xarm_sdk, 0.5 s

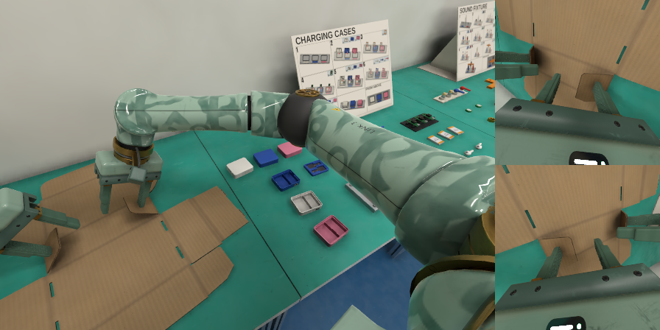R 594 -26 58, -1 45 -89, 0 89 45, 62. L 591 99 57, 0 -46 -89, 0 89 -46, 62. Base. Camera 189 -50 468, 57 -44 -69, -61 -79 0
right.set_servo_cartesian([594.0, -25.9, 58.1, 153.5, -0.2, -179.6])
right.set_gripper_position(478)
left.set_servo_cartesian([591.1, 98.8, 57.4, -152.4, -0.2, -180.0])
left.set_gripper_position(481)
base.move(0.0, 0.0, 0.0)

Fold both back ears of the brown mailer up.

right.set_servo_cartesian([593.8, -12.6, 29.3, 153.6, -0.3, -179.6])
right.set_gripper_position(370)
left.set_servo_cartesian([591.0, 85.3, 28.7, -152.3, -0.1, -179.9])
left.set_gripper_position(373)
base.move(0.1, -0.2, 0.0)
